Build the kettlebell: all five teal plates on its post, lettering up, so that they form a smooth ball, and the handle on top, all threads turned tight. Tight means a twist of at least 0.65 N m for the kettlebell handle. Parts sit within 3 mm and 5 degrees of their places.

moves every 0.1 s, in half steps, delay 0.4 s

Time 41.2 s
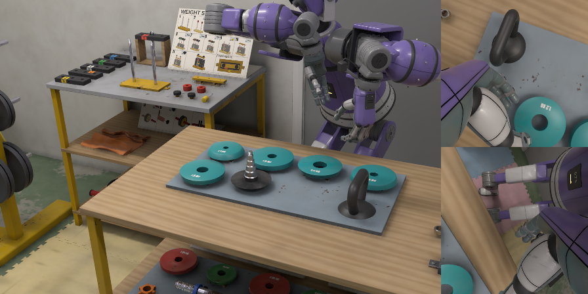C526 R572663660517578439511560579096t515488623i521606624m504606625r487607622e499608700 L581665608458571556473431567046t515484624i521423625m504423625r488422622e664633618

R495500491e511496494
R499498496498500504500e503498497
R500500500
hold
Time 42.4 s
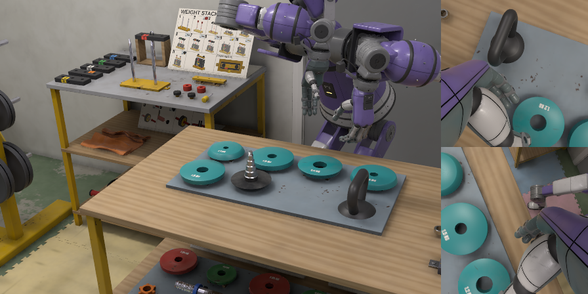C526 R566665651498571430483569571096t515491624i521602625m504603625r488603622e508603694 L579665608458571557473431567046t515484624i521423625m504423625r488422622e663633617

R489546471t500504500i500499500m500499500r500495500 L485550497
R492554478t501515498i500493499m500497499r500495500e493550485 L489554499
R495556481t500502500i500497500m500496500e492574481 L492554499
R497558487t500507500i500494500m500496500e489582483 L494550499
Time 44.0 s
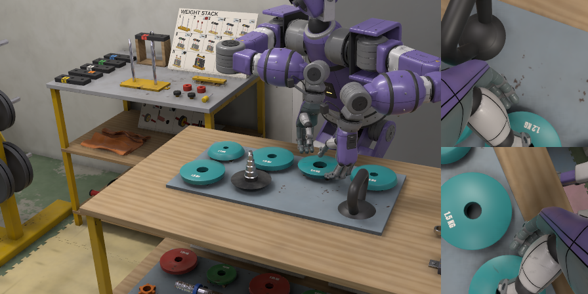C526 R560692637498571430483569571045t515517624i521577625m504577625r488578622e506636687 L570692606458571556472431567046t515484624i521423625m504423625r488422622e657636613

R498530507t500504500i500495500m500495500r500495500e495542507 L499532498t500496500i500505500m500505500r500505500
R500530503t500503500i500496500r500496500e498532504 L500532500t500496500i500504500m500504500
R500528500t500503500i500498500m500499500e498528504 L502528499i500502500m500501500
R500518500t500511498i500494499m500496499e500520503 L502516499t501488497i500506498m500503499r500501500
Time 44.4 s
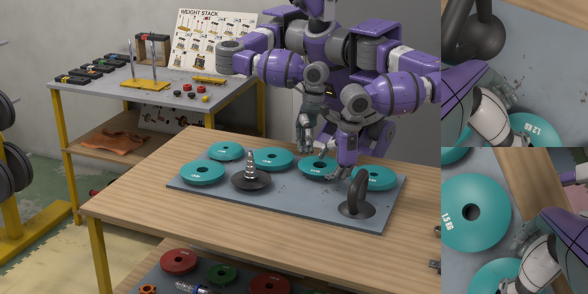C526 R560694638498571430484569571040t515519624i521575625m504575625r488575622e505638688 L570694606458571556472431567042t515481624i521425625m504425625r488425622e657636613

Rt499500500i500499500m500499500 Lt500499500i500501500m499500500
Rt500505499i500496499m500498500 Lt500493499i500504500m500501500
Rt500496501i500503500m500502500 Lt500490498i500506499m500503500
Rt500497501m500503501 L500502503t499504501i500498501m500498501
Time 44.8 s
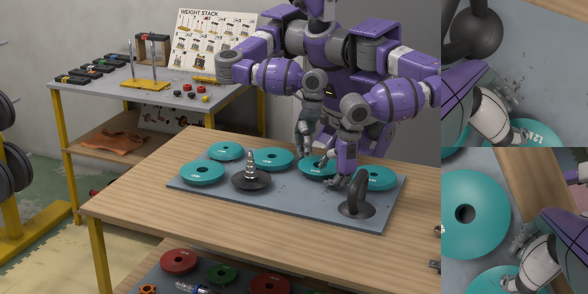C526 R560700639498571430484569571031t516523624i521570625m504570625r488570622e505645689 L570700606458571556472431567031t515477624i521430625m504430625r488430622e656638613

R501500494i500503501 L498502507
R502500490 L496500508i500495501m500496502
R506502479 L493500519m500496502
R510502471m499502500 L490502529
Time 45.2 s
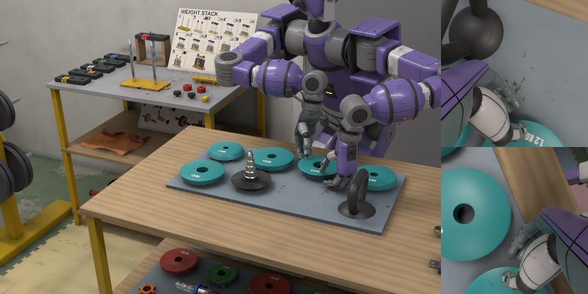C526 R560701639498571430484569571024t515528623i521566625m504567625r488570622e505646689 L570701605458572556472431567018t516468623i521435624m504433624r488430622e656638613

R508502472 L492502528
R506500479 L494500518m499498500
R504494486493500498500 L496496514507500502500m499500500
R502488490489500496500 L496490508511500504500m499502499
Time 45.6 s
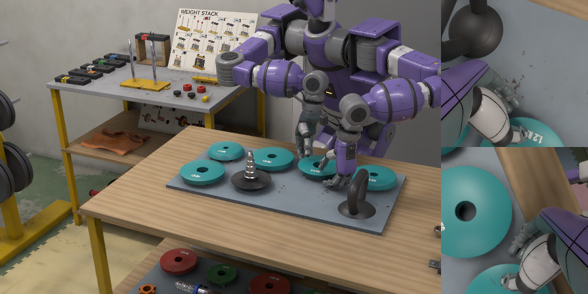C526 R560700637498572430484569571030t515525624i521569626m504569625r488570622e506646688 L570700607458572556472431567029t515475624i521431625m504431626r488430622e656638613

R502478493489500496500m500496500r500495499 L498478507511500504500m499504499r500506499
R502466493489500496500m500494500r500493499 L495468507508500504500m500506499r500508499
R494458492m500491499r500490498 L488460505507500502500m500509498r500510498
R484454490492502496500i500497499m500490498r501489498 L478456502507500502500i500502500m500510498r501511498
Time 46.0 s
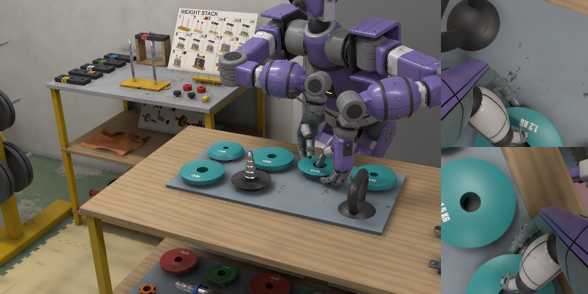C526 R561700634498572431483568571032t515524624i521569626m504574625r487574622e508646687 L569700610458572556472431567032t515476624i521431625m504426626r487426622e656638613

R468450483m500489498r501488497 L461452496m500511497r501512498e469488481
R452444477m500488497r501487497 L445446493i500503500m500512497r501513498e450482474
R435434471i500498500m500487497r501487497 L429436489m500513497r501513497
R425430469r501487497 L420430488m500513497r501513497
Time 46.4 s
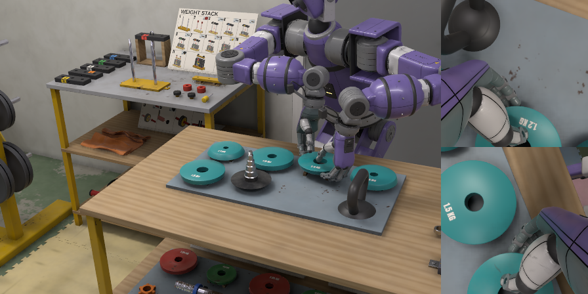C526 R560695634500569427484572568034t515524624i521571626m504576627r487577623e505644688 L568695610457568559473428564034t515476624i521429626m504424627r487424623e656637613

R421426467m501487497r501487497 L413428486i500501499m500513496r501513497
R419428466m501487497r501487497 L409432487
R417438465r501487497 L406440487m501512496
R413450463i500501500m500488496 L403452487i500499500r501511498
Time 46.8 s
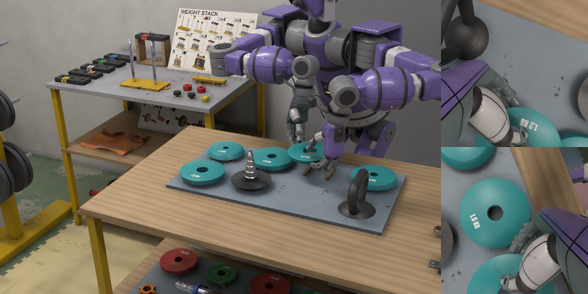C526 R551685631500568427484573567032t515524624i521569625m504574626r487574622e500638692 L559684606457567560473427563032t515476624i521431626m504427626r487427622e647634608

R408468462m500488496 L398470486e397478492
R411488462r500488497 L400490486m500512497
R426504468 L414504491
R440508472 L428510495
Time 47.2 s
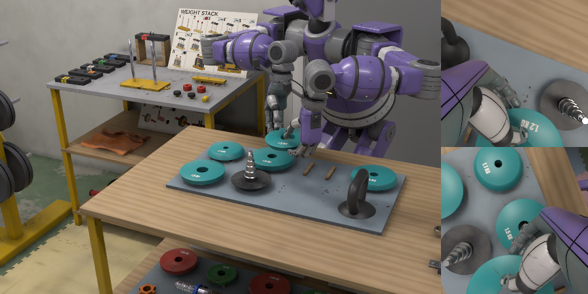C526 R531671626500568427484572567030t515524624i521568625m505570626r488570621e492631700 L540670600457568560473427563030t515476625i521432625m504429625r487430621e625630603

R462508477r501489498 L449510501
R478504482m499489497 L464506507
R493500485 L479500512
R501494489
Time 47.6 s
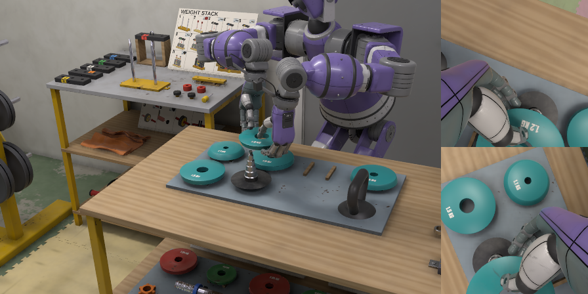C526 R515670621500568427485572567030t515524624i521569625m505569625r487570621e490631703 L524669596458568560473427563030t515476625i521431625m504430625r488431621e610628603

Rm500490497 Lr500509498
hold
hold
R507502489m501490497 L492504515
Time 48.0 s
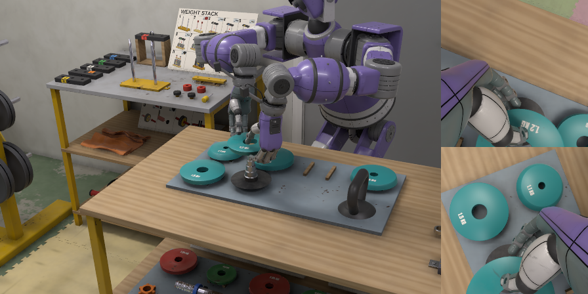C526 R508672619500568427484572567030t515524624i521569625m504569625r488569622e489632704 L517672594457568560473427563030t515476625i521431625m504431625r488431621e603629604

R508514491r500490498 L493516516
R508530491 L493530516r501508498
R508540491 L494542515
R507548489 L493548516
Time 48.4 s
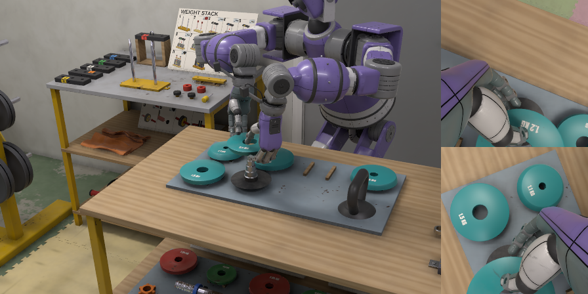C526 R508672619500568427484572567030t515524624i521569625m503569625r488569622e489632704 L517672594457568560473427563030t515476625i521431625m504431625r487431621e603629604

R507550489r501490497 L494552515
R505546491m500490498 L492548515r501508499e498516501
R507544489 L492548515
R507536489m500491498 L492538515m499510496
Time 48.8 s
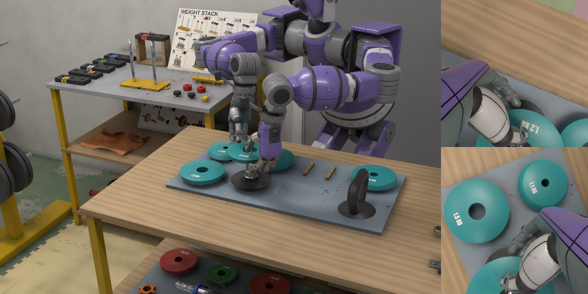C526 R509680620500568427484572567030t515524624i521569625m504569625r487570622e488636704 L517680594457568560473427563030t515476625i521431625m504431625r488431621e604632603

R507526489 L494528515
R507514489m500491497 L493516516
R507512489r501491498 L493516516r500508498
R507510489 L492514515
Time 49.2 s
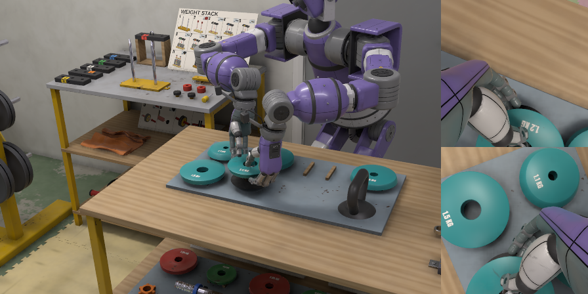C526 R508691620500568427484572567030t515524624i521569625m504569626r487569621e488641705 L517691594457568560473427563030t515476625i521431625m504430625r488430622e604636603

R507510489 L492514515m501511497
R507506489 L492508515
hold
Rm499494499r500493499
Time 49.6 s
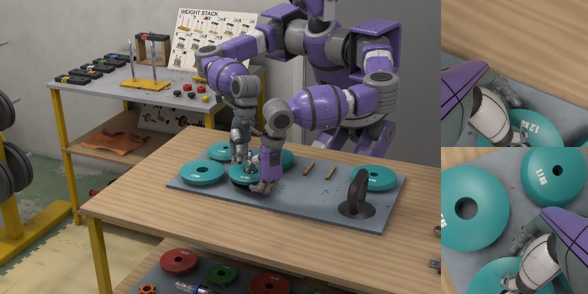C526 R509696620500568427484572567030t515524624i521569625m504569625r488570621e489645705 L517696594457568560473427563030t515476625i521431625m503430625r487430622e604639603

Rm499495499r500495499 Lm500508498
Rm499496500 Lt500501500i500499501m500507499r501505500
R505498491t500494500i500506500m500503500r500501500 L493500511t500506500i500493501m500500499r501499500
R503498500t500492500i500508500m500508501r500506501 L495500504t500508500i500492500m500497500r501497500
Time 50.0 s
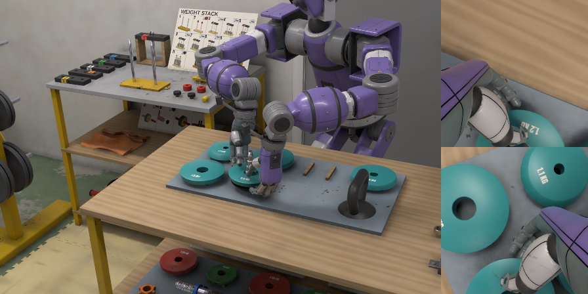C526 R508697620500568427484573567028t515524624i521569625m504566624r488567620e489646705 L517697594457568560473427563029t515476625i521431625m504433624r487432621e604640603

R501498507m500509501r500507501 L497500497m500495500r500496500
R497500513m499509501r500507501 L501498489m500494501r500493501
R496498514m500505501r500505500 L503498485m500494501r500492501
R494498515 L504498483m500495501
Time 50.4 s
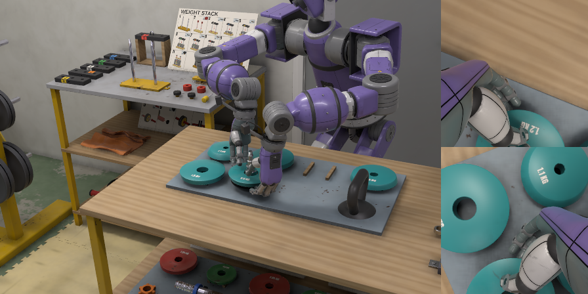C526 R508697620500567426485573567034t515521625i521572625m504568624r488568621e489646706 L517697594457567560473427563034t515479625i521427626m504432624r488431621e604640603

R496492514r500502500 L504494486r500497500
R495486512 L504486486
R489468509m500499500 L493466495
R476446509501498502500 L479446507497498500500
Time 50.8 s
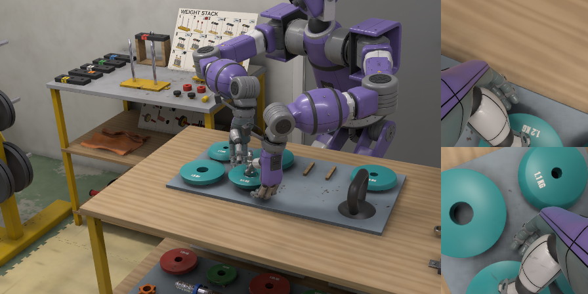C526 R508697622500567425485574566046t515517624i521577625m504578625r488577621e487646708 L518697592457567561474426562044t514484624i521423625m504425625r488424621e603640604

R452446514503498500500 L452446524e462470508
R424468524504498502500 L426468536496498498500e436476517
R405494532506496501500 L406492544496496498500
R399510535506496501500 L402510545495496497500
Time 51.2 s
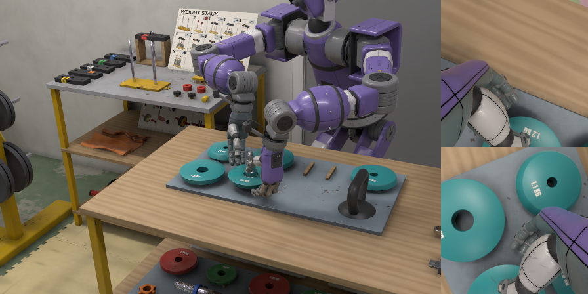C526 R505690625500567425485574566046t515516624i521577625m504577626r488578621e484643711 L516690590456567560473426562046t515484624i521423625m504423625r488422621e602638604

R405518532504496502500 L405520542494496499500
R411522530505496503500 L413522539494496499500
R428520526 L430520532496496498500
R452514517501498502500 L453514521497496500500
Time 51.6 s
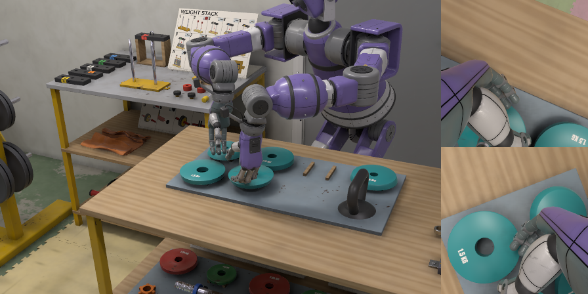C526 R488687631502569428483571568046t515516624i521577625m504577626r488578621e480640719 L499687598456569557471429564046t515484624i521423625m504423625r488422621e586635609

R474508509 L475510513
R491504502501500502500
L497500500
hold
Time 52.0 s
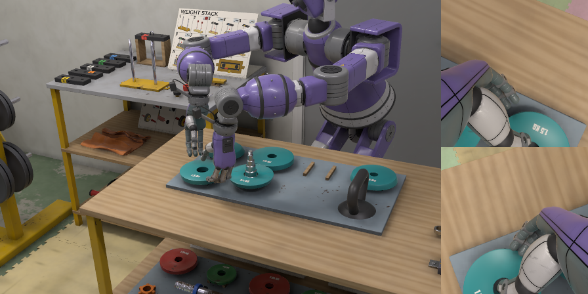C526 R474691636503571430481569569046t515516624i521577625m504577626r488578621e478641724 L485691604456571555469431565046t515484624i521423625m504423625r488422621e573637616

hold
hold
hold
hold
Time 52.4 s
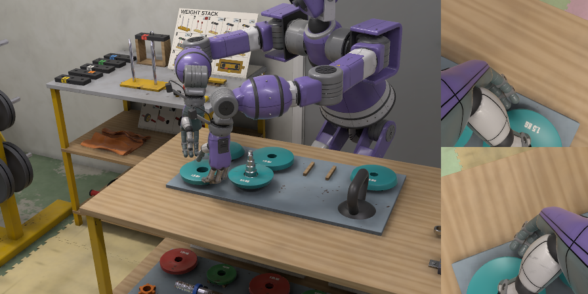C526 R471692637502571430480569570046t515516624i521577625m504577626r488578621e478642725 L483692605455571554469431565046t515484624i521423625m504423625r488422621e570638618

R502500499 L502500499
hold
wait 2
R498510504t500504500i500497500m500496500r500497500 L502510496t500496500i500503500m500503500r500503500
R499522508t500505500i500495500m500495500r500495500 L504522492499500498500t500494500i500505500m500505500r500505500
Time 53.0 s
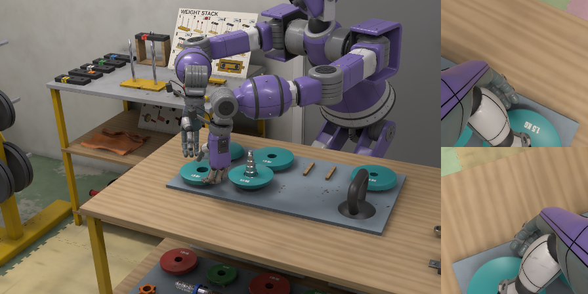C526 R472692637502571430480569570046t515516624i521577625m504577626r488578621e478642725 L483692605455571554469431565046t515484624i521423625m504423625r488422621e570637618

R498530507t500505500i500495500m500494500r500495500 L505530493
R498530504t500505500i500495500m500495500r500495500 L503532497t500495500i500504500m500505500r500505500
R498530501t500503500i500499500m500499500 L502532499t501497499i500501500m500501500r500504500
R500528500t501512498i500494499m500497499 L498528501t501487497i500507499m500503499e500508503
R504518489t500502500i500499500m500499500r500499500 L495516512t500499500i500501500m500500501e498500501
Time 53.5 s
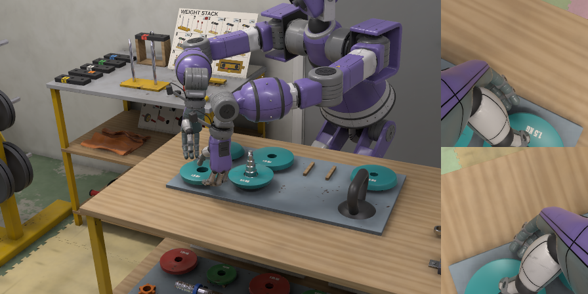C526 R472695637502571430480569570038t515520624i521573625m504573626r488574622e478643726 L484694604455571554468431565038t515480625i521427625m504427625r488425621e570639618

R509506477t500507498i500495499m500497499e508496478 L491504523t500493499i500504499m500503500
R511500473t499495501i500501501m500502501 L489502527t501487497i500508498m500505499
R508498478 L491500520501500502500t500504501i500499501m500499500
R507494484493500498500 L494494515505500503500
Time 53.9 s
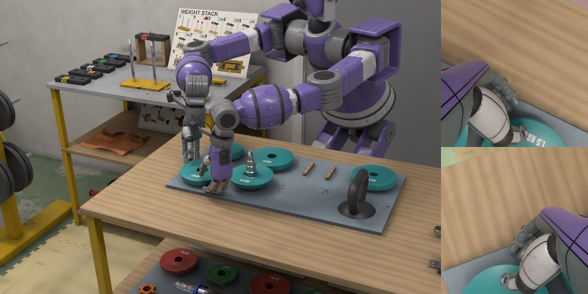C526 R471700638502571430480569570025t516528624i521568625m504569625r488570621e478646726 L484700604455572553468431565025t515471623i521432625m504431624r488430621e570641618

R505488488489500496500i500501500r500497500 L495488512510502502500
R504478489489500496500m500496500r500495500 L495478509511500504500m499504500r499504500
R505466491490500498500m500494500r500493499 L496468508509500505500
R508454491490500498500m500491499r501490498 L501456507508500504500m500509499r500508499
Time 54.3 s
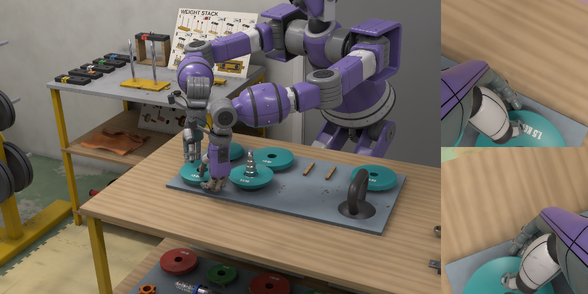C526 R473700634502572431480568571030t515525624i521569626m504572625r487573622e479645723 L483700607455572553468432566022t516468623i521434625m504428625r488428622e569641618

R514446489m500488497r501488498 L505446506m500512498r501511498
R524434485493498498500m500486496r501487497 L514434504504500502500m500514497r501512497
R533422480m500485495r501486497 L523424499m500516496r501513497
R544410474m500484495r501485497 L536414496504498502500m500516496r501514497
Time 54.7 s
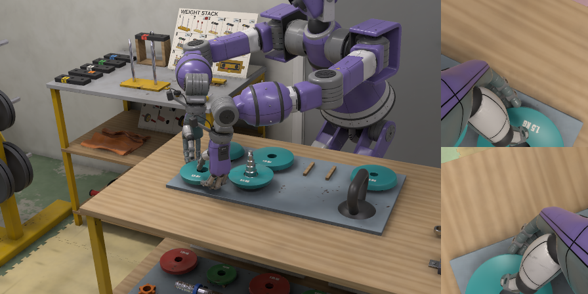C526 R473696634503569428481571567035t515524625i521570626m504578628r487577623e478644725 L483696607454568557470428562034t515475624i521430626m503422627r486423623e570640618

R555406470496498498500m500484494r501485497 L546408493m501517495r501514497e546452474
R573412463m500483494r501484496 L562414487504498502500m501517495r501514496
R585434458496498498500r501484496 L573434484504496502500m501517494r501514496
R593462452496496498500m500484495r501484496 L581462479r501514496
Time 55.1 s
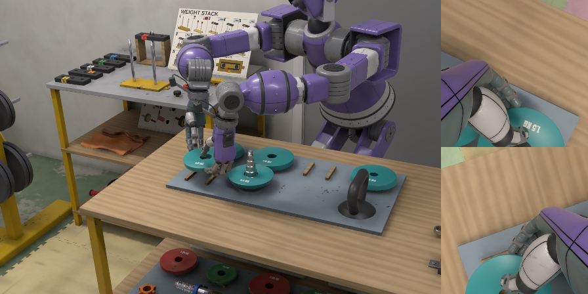C526 R477682632504568427481573566033t515524625i521570626m504575627r487575622e478638723 L489682605453568557469427562033t515476624i521430626m504425627r487426622e577633613

R594484451m500485495r501484496 L583486481504498502500
R585498455495498497500r501484496 L571500485504498502500m499514495r501514497
R570500463m500486495r501484496 L556502492504498502500
R552500472493500498500 L537502501504498502500
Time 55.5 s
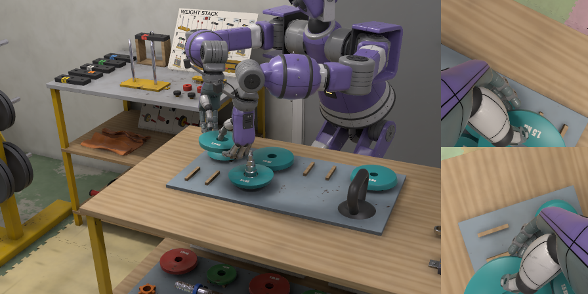C526 R490670627506568427479572566031t515524625i521570626m504571625r488573622e481632717 L502670599452568555468428561031t515476625i521431626m505429626r487428621e587628608

R536500478 L519502507r501514497
R524498482495500497500r501484496 L506498513
Rr501483496 Lr501515497
hold
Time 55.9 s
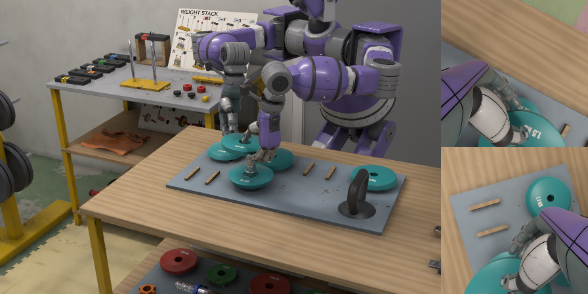C526 R504671621507569428478572566030t515524625i521570626m504569625r488571621e486632708 L517671593451568555467428561030t515476625i521431626m504430625r487429621e603629604

hold
Lm501514496r502515496
Rr500482496 L488496517
R508498491496502493500r500482495 L488500520506498498500
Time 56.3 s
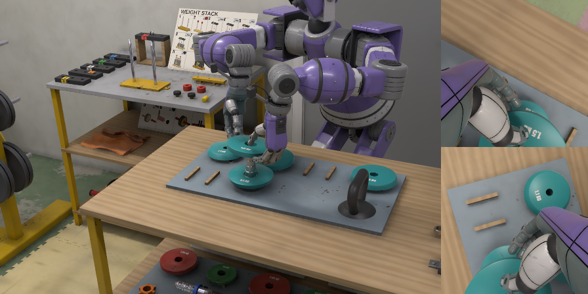C526 R507672620508569428477572566030t515524625i521570626m504569625r488571622e488632706 L520672592451568554467428561030t515476625i521431626m504430625r487429622e607630603

R506508492498502488500 L487510521508498494500m500514495r501515496e480496504
R505524491498502486500m500488495 L487524521509500492500r501516496
R505536488497502487500 L487536519509500492500m499514495
R507546486497502487500m500489496 L488546517511498491500r500516496
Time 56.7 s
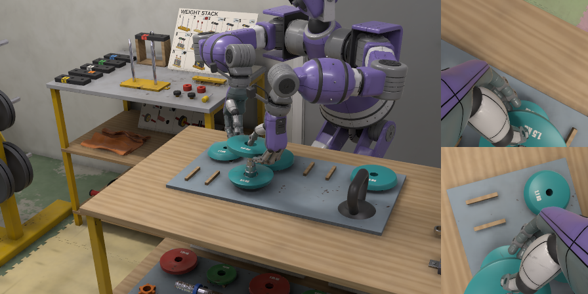C526 R507673620508569428478572566030t515524625i521570626m504568625r487570622e487632706 L520673592452569555466428560030t515476625i521431626m505431625r488429622e606630603

R506542485498504488500r502483495 L487544516509498492500
R507534486498504488500 L487538519506500495500r500516495
R510522487m500490496 L487526519506500498500
R510518487 L490520519
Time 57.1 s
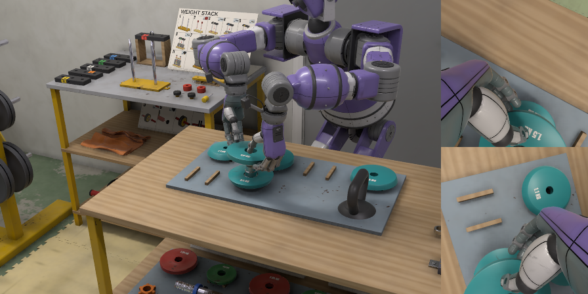C526 R506681620514570430483571568030t515524625i521570626m504568625r487570622e487637706 L519680592457570557461429558030t515476625i521431626m504431625r488430622e602632604

R510512487 L490516519504498502500m500512496
R510510487 L490514519
R510510487m501490496 L490514519r502514496
R510510487 L490514519
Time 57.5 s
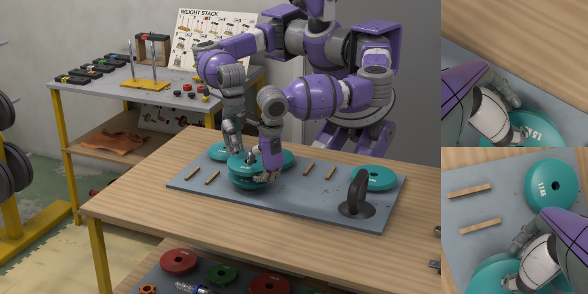C526 R506689620516571431486571569030t515524625i521570626m504568625r487570622e487641707 L519688592460571559458429557029t515476625i521431626m504432625r487431621e599635604

R508508485 L490512519m501511496
R510502487m500491497 L490504519
hold
Lm500510497
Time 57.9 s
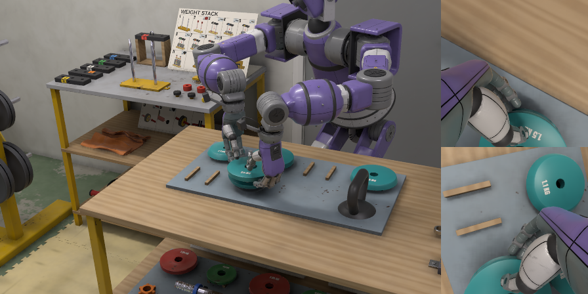C526 R506692620516571431486571569030t515524625i521570626m504568625r488570622e487643707 L519692592460571558458429557029t515476625i521431626m504432625r487431621e600636604

Rm499493498 L488496517m499510497r500513496
R510494487t500498500i500502500m499496498r500487496 Lt500503500i500498500m499507498r500511497
R505492493t500492500i500508500m499503499r500491497 L492494509t500508500i500492500m499500498r500506498
R503492500m499505499r501492497 L495494504m499498499r500505498
R499494506m500505499r501494498 L500494497m499497499r500504498
R496494511m500505500r501495498 L505494491m500498500r500502498
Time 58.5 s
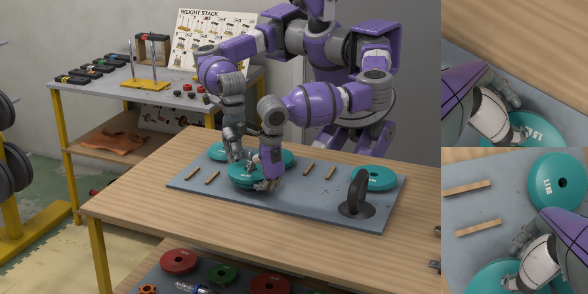C526 R506694621516571431486571569029t515524625i521570626m504567624r488569621e487644707 L519693592460571558458429557029t515476625i521430626m504432625r488431621e599637604

R494496515m501505502r500498499 L506494485m500498500r500500499
R493494516r500506501 L506492485m500496501r500494501e503490500
R495480512r499511502 L504478492m500495501r500492502
R500460510r499511502 L507460502r500493502
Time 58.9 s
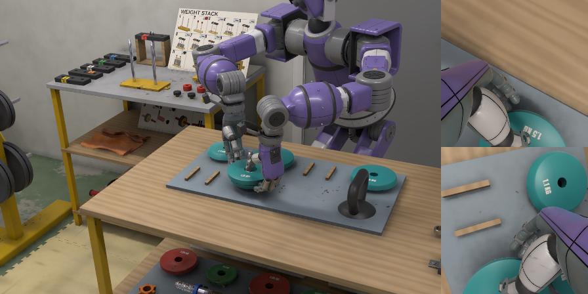C526 R506693621516569430487572568043t515517625i521577626m503573623r488566620e486644709 L519693592459570559459428556043t515483625i521423626m503428624r488431620e599638604

R515442524500500503500 L515444527497500503500
R530438543501500507500 L525440552495500504500r500498500
R544462565502498509500e483470527 L540460576494500505500
R552488579502498512500 L547488591492500506500
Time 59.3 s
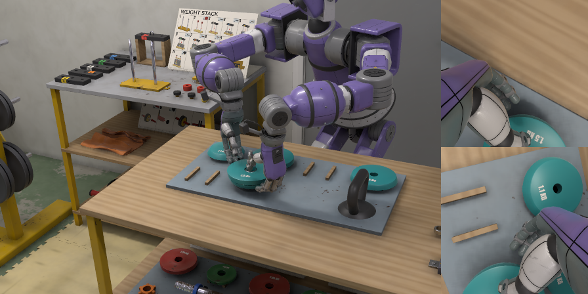C526 R505691624516569429487573568046t515516625i521577626m504577625r488571620e485644711 L520691590459569559458428556045t515483624i521423626m503424625r488427621e599636604

R554510587502500512500 L550512598491502508500e576500497
R555524585502500512500 L549524597492502509500e568502501
R548538577503500510500 L546536587494500508500
R541546562502500509500 L537544570495500504500
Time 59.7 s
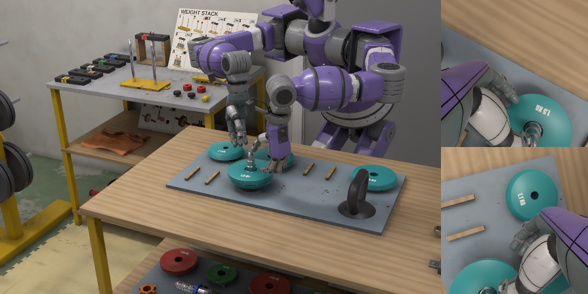C526 R510680632513569429484572568046t515516625i521577626m504577625r487577621e482638715 L525680599457570557460429558046t515484624i521423626m503423625r488423622e609632603

R525542536 L522544542498502501500
R510534515501500502500 L508534519
R502520506 L504520505
R501506502 L501506502500500500500
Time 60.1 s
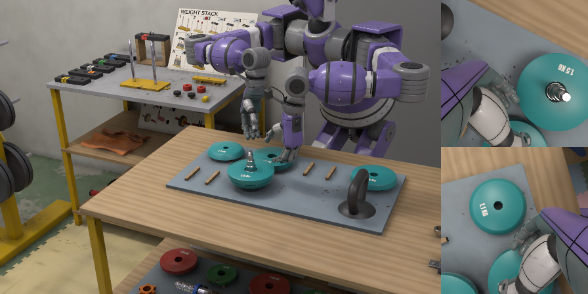C526 R521685649507571430478570568046t515516625i521577626m504577625r487577621e479638721 L535685618453571552464431563046t515484624i521423626m503423625r488422622e623633602

L500500500
hold
hold
R500502500t500502500i500499500m500499500 L500502500t500499500i500502500
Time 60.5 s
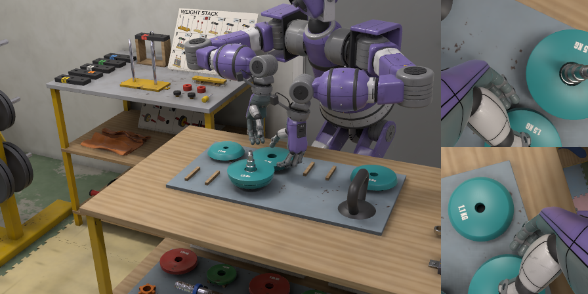C526 R524692654506571430477569568046t515516625i521577626m504577625r487577621e479642721 L538692624453571552465431564046t515484624i521423626m503423625r488422622e625636603

R498510504t500507500i500494500m500495500r500495500 L502510496t500495500i500506500m501505500r500505500
R496522508 L504522492i500506500
R497530505t500505500i500494500m500495500r500495500 L504530492t500495500i500506500m500505500r500505500
R497532503t501504499i500497499m500498499r500496500 L502532496t500496500m500504500r500504500
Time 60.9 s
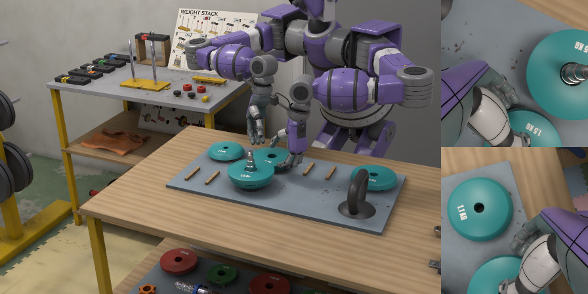C526 R524692654506571430477569568046t515516625i521577626m504577625r487577621e479642721 L538692624452571551465431564046t515484624i521423626m503423625r488422622e625636603

R498530501t501511498i500494499m500497499 L502530499t500493499i500505499m500502500
R500526500t500502500i500498500m500499500 L498526501t500499500i500501500m500502500
R505516491t500505499i500496500m500498500 L495516509t500499500i500499500
R510506481t500495501i500502501m500500501 L493506519t500501500
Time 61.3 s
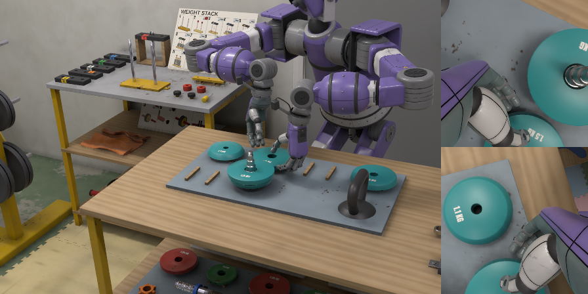C526 R524696655506571430477569568033t515523625i521571626m504571625r487572621e479645723 L538696622453571552465431564034t515478625i521430626m504428625r488428622e626638603

R511502478i500502500 L491502523
R507498481m499501501 L491500518
R506494485496500498500 L493494514505500503500
R505486488491500495500 L495488509509500505500e506494501
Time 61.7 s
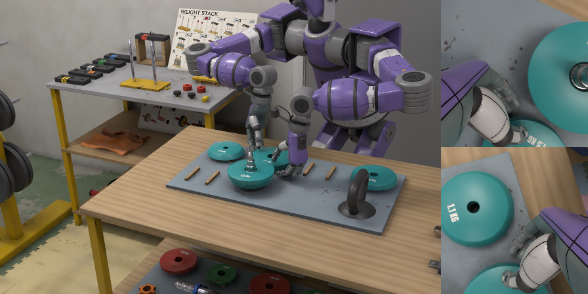C526 R524700655506571430477569568024t515528624i521567625m504569625r487570621e479647722 L538700623453572551465431564029t515475624i521432626m504431625r488430622e625639603

R504476489488500495500r501495500 L496478508509500505500r500503500e506488501
R504466492489500496500m500494499r501492499 L496466508509500505500m500506500r500505499
R502454493490500498500m500491498r501490499 L496456508m500509499r500507499
R502442493m500489497r501488498e496466501 L497442505505500503500m500512498r501511498
